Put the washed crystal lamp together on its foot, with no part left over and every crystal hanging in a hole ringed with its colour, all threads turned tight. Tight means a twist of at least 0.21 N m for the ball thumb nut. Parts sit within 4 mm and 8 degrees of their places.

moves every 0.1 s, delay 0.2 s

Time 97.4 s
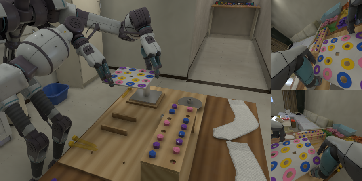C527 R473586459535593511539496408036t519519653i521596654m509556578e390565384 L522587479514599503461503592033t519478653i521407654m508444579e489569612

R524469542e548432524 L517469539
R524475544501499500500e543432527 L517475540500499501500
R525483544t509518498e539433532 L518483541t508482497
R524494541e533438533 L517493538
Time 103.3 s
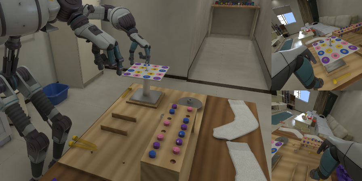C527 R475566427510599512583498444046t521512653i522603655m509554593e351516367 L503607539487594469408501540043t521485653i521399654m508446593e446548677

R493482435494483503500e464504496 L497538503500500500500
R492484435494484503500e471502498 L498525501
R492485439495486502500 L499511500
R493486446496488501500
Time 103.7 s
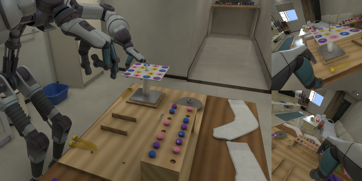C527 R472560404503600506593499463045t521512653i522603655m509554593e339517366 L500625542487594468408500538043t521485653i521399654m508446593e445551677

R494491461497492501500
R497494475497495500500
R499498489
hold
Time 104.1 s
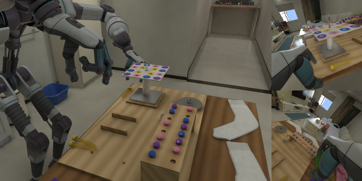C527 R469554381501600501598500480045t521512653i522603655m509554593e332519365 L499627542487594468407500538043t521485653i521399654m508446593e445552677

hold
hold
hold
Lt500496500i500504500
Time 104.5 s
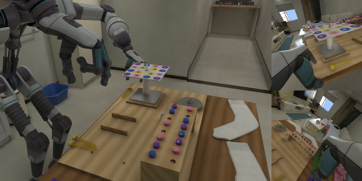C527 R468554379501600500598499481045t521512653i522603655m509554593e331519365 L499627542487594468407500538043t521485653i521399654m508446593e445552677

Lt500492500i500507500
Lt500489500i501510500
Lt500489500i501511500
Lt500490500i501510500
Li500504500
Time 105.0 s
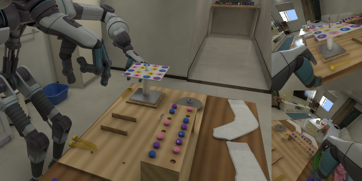C527 R468554379501600500598499481045t521512653i522603655m509554593e331519365 L499627542487594468407500538028t521475653i522409654m508446593e445552677

Lt500499500i500503500
Lt500498500
Li500504500
Lt500501500i500501500
Lt500499500
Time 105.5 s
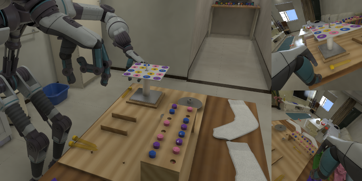C527 R468554379501600500598499481045t521512653i522603655m509554593e331519365 L499627542487594468407500538019t521470653i522415655m508446593e445552677

Lt501493499i501506499m500500498
L499502497t500499500i500500501m500500501
L497505491t500498500i500502500m500500501
L495510484t499503501i499497501m500500501
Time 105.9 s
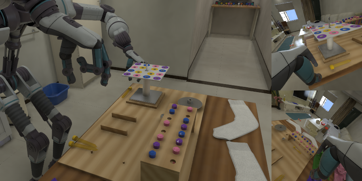C527 R468554379501600500598499481045t521512653i522603655m509554593e331519365 L499627541487594468407500538013t522466653i523419654m508446592e445552677

L494512479i500498500
L492512476
L491509474
L490506476
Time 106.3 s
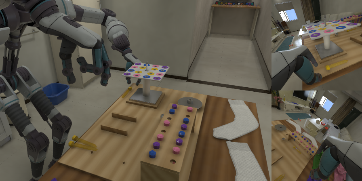C527 R468554379501600500598499481045t521512653i522603655m509554593e331519365 L497632534487594468407500538017t521468653i523416655m509446593e448562673

L492503481
L495502488
R500499500 L498501494
hold
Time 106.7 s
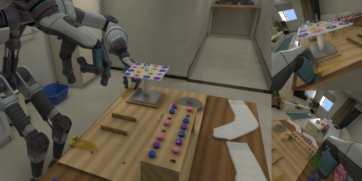C527 R468554379501600500598499481045t521512653i522603655m509554593e331519365 L494633526487594468408500538017t521469654i523416655m509446593e451571667

L500500500i499499500
hold
Lt500497500i499502500
Lt500494500i500505500
Lt500494500
Lt500494500i501506500
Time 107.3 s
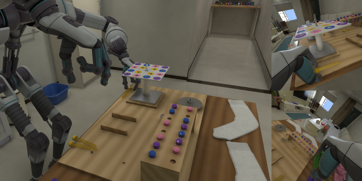C527 R468554379501600500598499481045t521512653i522603655m509554593e331519365 L493633525487594468408500538017t521468654i523416655m509446593e451571667

Lt500495500i501506500
Lt500495500i501506500
Lt500498499i500502499
Lt501494498i501506498m500500498
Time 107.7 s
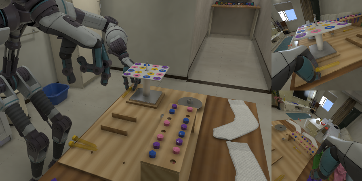C527 R468554379501600500598499481045t521512653i522603655m509554593e331519365 L493633525487594468408500538007t521461654i524423655m509446593e451571667

Lt501489496i501510496m500501496
Lt501487496i502511496
Lm500500496
L502497504i501510498m500500496
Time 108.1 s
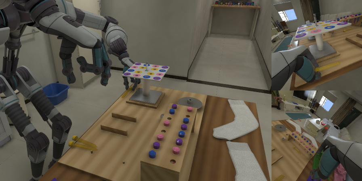C527 R468554379501600500598499481045t521512653i522603655m509554593e331519365 L493634526487594468407500538005t521461653i524425654m509446590e451571667

L504496510m500500496
L509496521m500500496
L512498531
L515498537t502489497i502512496m500500496
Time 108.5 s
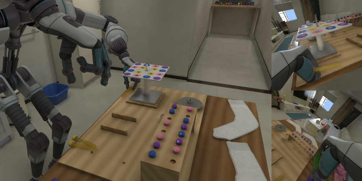C527 R469554379501600500598499481045t521512653i522603655m509554593e331519365 L494633528487594468408500538004t521460653i524424655m509446586e450567670

L514496536502501499500
L511477524508503496500m500500497
L505456509515507493500m500499498e507484498
L502439498521510490500
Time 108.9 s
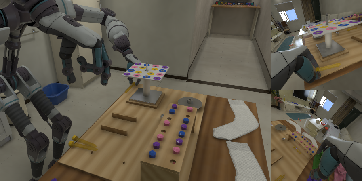C527 R468554379501600500598499481045t521512653i522603655m509554593e331519365 L500631542488595470408500539004t521460653i524424655m509446581e445554677

L501434495525511488500m500498498
L501434493526512486500
L501436491526512484500e540517461
L501438489526512483500e545514453
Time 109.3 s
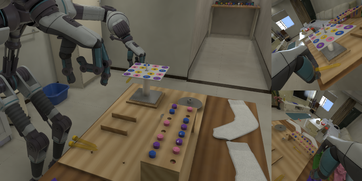C527 R468554379501600500598499481045t521512653i522603655m509554593e331519365 L502608543500600499414501550005t521460653i524424655m509444579e454555670

L501440487526512482500e546510450
L502442483525512481500e546504446
L503443480524512480500
L504444477523512479500
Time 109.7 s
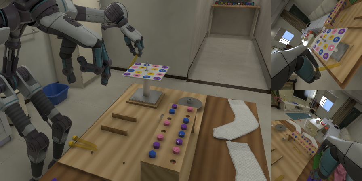C527 R469554379501600500598499481045t521512653i522603655m509554593e331518365 L504583541526592529424501565006t521460653i524424655m509444578e470559652

L504446473522512478500
L505448467520512477500e533480445
L507450460518512477500e530476448
L510456453516511479500e526477446
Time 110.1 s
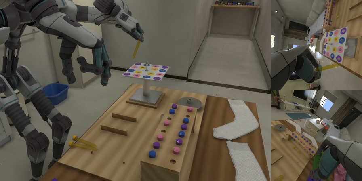C527 R469554379501600500598499481045t521512653i522603655m509554593e331518365 L507560532557568546436501577006t521460653i524424655m509444578e485554631

L513465446513509483500e523481445
L515480440507505489500e519488441
L516496437e515497440
L514520442t503489497e509510448
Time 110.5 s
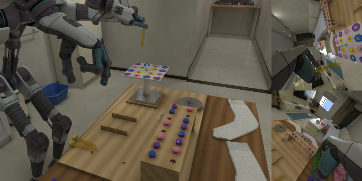C527 R468554379501600500598499481045t521512653i522603655m509554593e331519365 L512543513578540548447500585006t521460653i524424655m509444578e494546609

L512539451e504520462
L508552468e499527480
L504553483e496528492
L501543494e496522502
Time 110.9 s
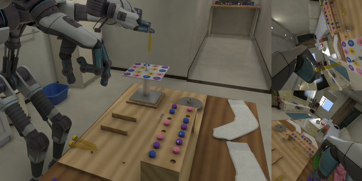C527 R468554379501600500598499481045t521512653i522603655m509554593e331519365 L517551490579538549447500585006t522460653i524424655m509444578e497552591

L500529499
L500513501
hold
hold
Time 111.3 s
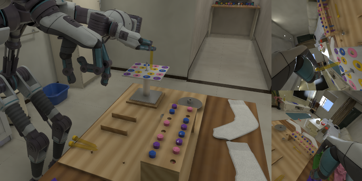C527 R469554379501600500598499481045t521512653i522603655m509554593e331519365 L517566488579538548448500585006t522460653i524424655m509444578e495559592

hold
L500510498
L500521497
L500534498
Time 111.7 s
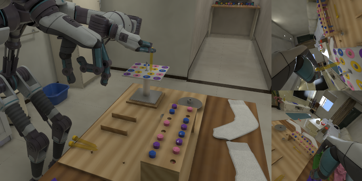C527 R468554379501600500598499481045t521512653i522603655m509554593e331519365 L517568488579538548448501585006t522460653i524424655m509444578e495559592

L500540500e495517505
L500543501e494518506
L499542501e494518505
L499536501e495516504
